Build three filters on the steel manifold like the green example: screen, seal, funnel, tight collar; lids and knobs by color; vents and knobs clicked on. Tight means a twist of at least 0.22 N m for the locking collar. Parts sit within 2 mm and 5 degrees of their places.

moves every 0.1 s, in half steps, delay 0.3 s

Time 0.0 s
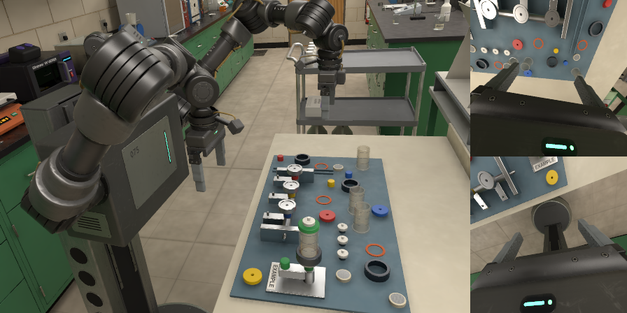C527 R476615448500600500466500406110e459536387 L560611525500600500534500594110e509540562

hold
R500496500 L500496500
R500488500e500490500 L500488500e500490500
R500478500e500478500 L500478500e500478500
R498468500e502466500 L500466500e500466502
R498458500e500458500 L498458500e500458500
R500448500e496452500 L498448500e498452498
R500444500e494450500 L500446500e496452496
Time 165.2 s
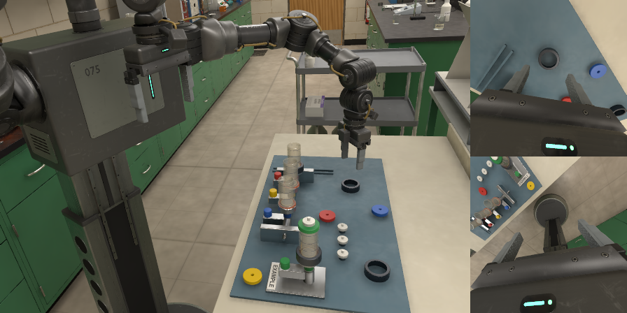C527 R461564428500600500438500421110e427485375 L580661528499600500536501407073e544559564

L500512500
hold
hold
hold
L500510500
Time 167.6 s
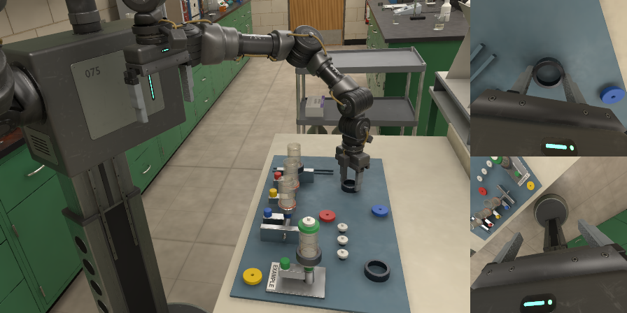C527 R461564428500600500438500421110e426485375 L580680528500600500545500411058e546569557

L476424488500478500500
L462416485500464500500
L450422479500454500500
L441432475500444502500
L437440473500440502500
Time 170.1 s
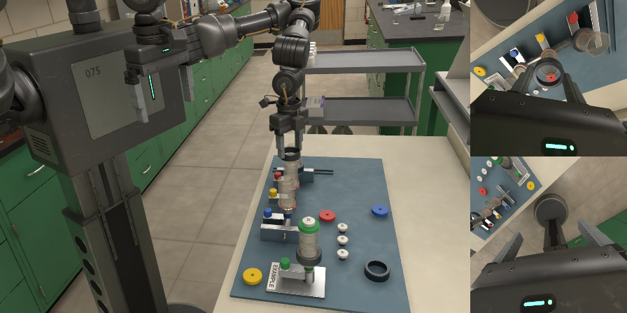C527 R461564428500600500438500421110e426485375 L528634506500600500580500560058e546543559

L500520502
L500524502
L500522500
L500520500
L500518498
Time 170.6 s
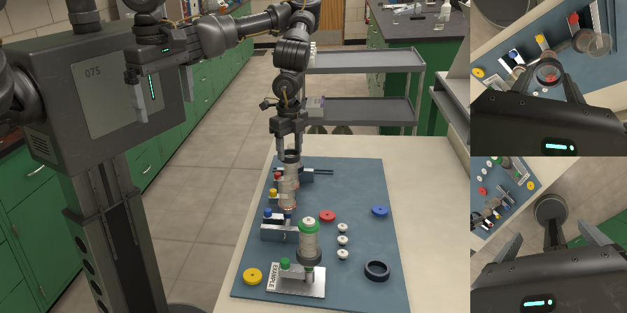C527 R461564428500600500438500421110e426485375 L528636506500600500580500559058e546544559

L498520498
L500522500
L500534500
L500546500
L498554500e508526488
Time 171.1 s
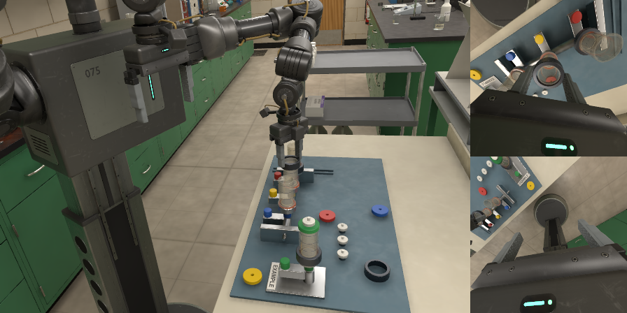C527 R461564428500600500438500421110e426485375 L528642506500600500580500559058e547548557

L500552500
L500542500
L500528500
L498516500
L500512500
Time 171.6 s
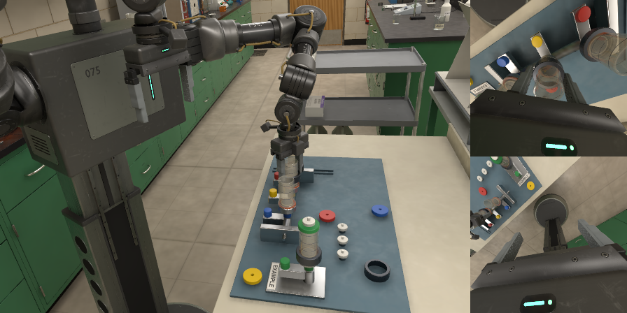C527 R461564428500600500438500421110e426485375 L528654506500600500580500559058e548554555

L500510500
L500510500
L498506502
hold
hold
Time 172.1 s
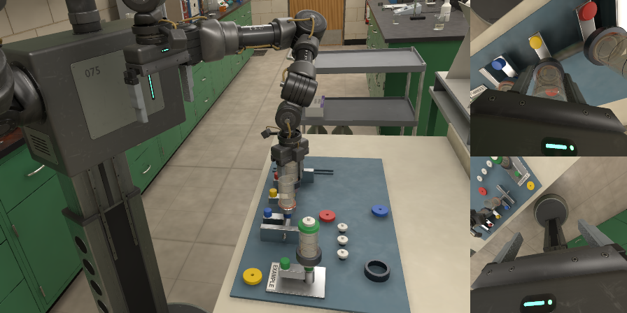C527 R461564428500600500438500421110e426485375 L528659506500600499580500559059e548557554

L500500500500500500500
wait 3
L498502502500524500504
L498504502500554502500
L498504502500586502500
L500504502502610500500e504498496
L500504502500622500500
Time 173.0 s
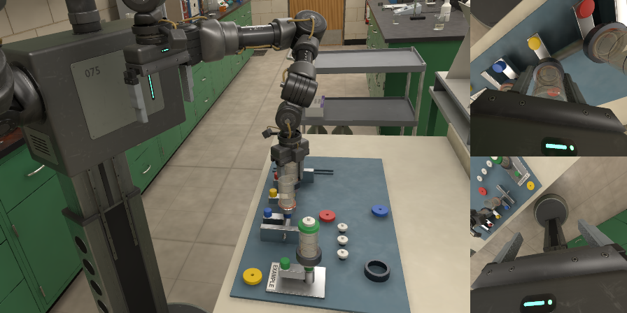C527 R461564428500600500438500421110e426485375 L528659506500600499586500550058e548557554

L500504502500624500500e496512502
L500504502500624500500
L500504502500624500500
L500504500500626500500
L500504500500626498500
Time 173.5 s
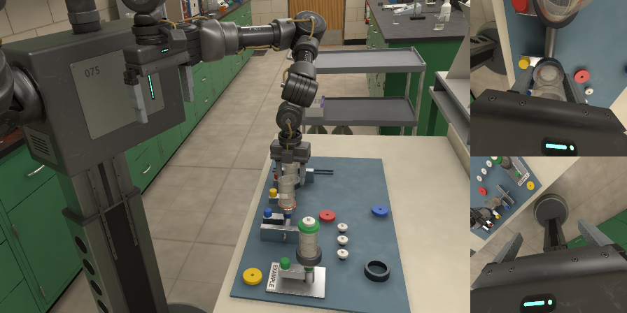C527 R461564428500600500438500421110e426485375 L528659506500600500589500455059e548558555

L500504500500626498500e502498494
L500504500500626500500
L500504500500624500500
L500502500500626500500
L500502500500626500500e500498494
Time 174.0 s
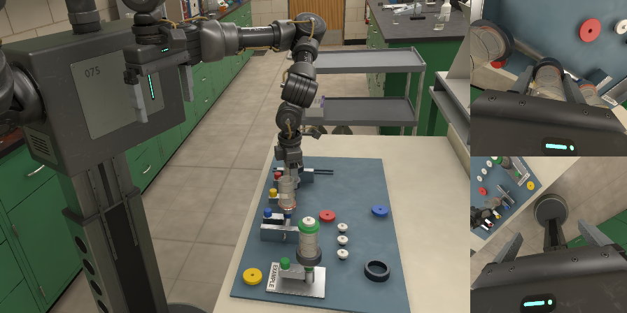C527 R461564428500600500438500421110e426485375 L529659505500600500499500400059e548559554

L498502500500624500500
L498502500500624500500
L498502500500624500500
L498502500500626500500e500500496
L498502500500624500500
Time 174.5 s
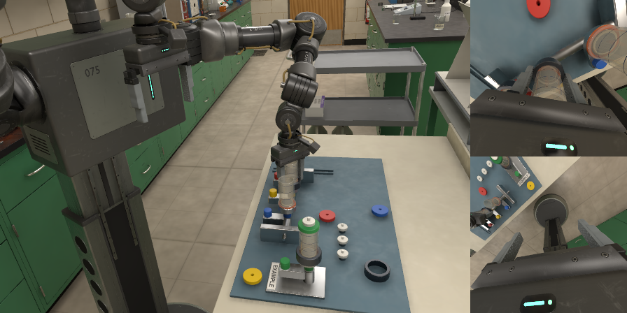C527 R461564428500600500438500421110e426485375 L528659505500600500410500456059e548559554

L498502500500624500500
L498502500500626500500e500500498
L498502500500624500500
L498502500500618500500e502496498
L498502500500594500500
